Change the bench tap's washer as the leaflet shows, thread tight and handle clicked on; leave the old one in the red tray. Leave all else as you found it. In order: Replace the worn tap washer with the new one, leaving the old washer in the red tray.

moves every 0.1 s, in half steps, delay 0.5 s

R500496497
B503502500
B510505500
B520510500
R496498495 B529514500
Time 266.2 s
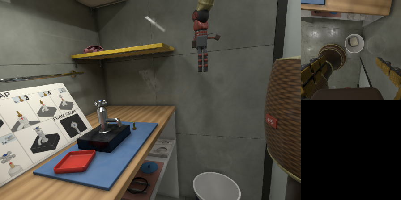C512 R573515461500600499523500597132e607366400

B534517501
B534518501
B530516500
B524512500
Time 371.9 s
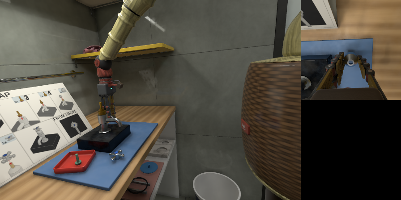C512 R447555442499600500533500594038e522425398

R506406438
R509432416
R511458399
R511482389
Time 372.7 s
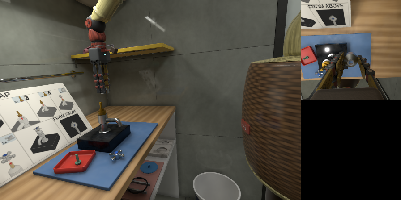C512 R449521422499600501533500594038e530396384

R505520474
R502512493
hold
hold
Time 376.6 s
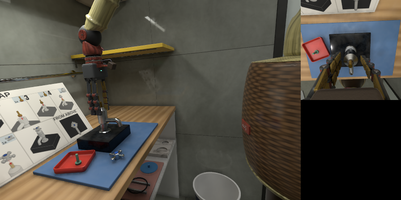C512 R450538401500600500533500594057e527397374

R553488400
R555514401
R551532409
R543562427
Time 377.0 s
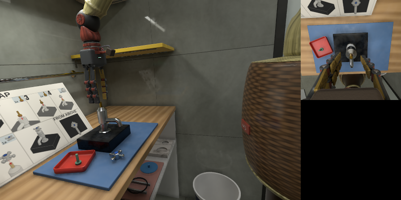C512 R454524395500600500533500594057e533387369

R532584446
R522604466
R513606480
R508602491
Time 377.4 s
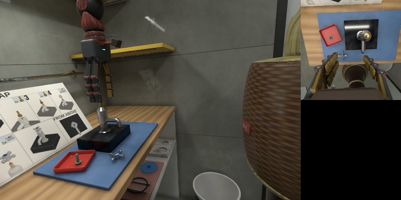C512 R464525375500600501533499594074e538381359

R508592497498500501500
R506570501
R502546503
R502520503
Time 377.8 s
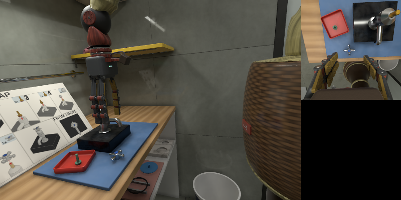C512 R469542367500600501533499594074e531391357

hold
R501496502
hold
hold
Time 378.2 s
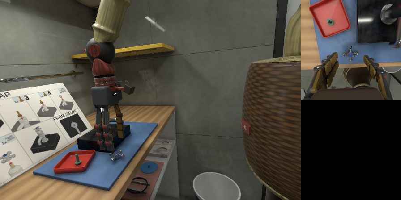C512 R470560366501600500533500594074e524401358

hold
hold
hold
R502496503
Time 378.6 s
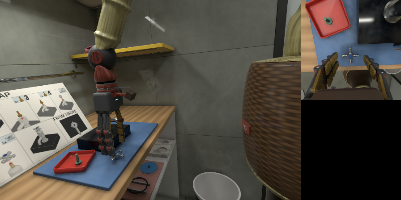C512 R470562366500600500533500594074e524402358

hold
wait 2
R502516499
R503532498500500500470
R503540498
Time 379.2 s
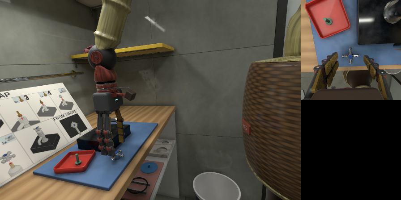C512 R469562366500600500533500594074e524402358

R500530500
R501514502
hold
hold
Re486506505
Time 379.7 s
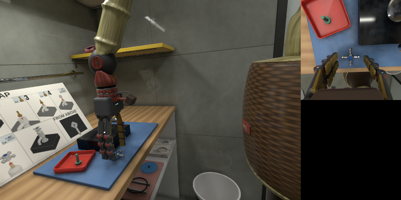C512 R469568366501600500533500594073e521407358

hold
R501498502
hold
hold
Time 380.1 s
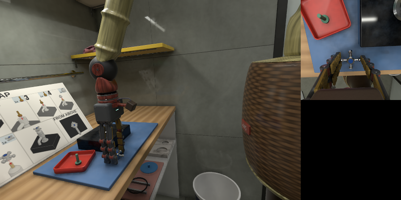C512 R469570366500600500533500594056e521408358

hold
hold
R503476500
R503454500
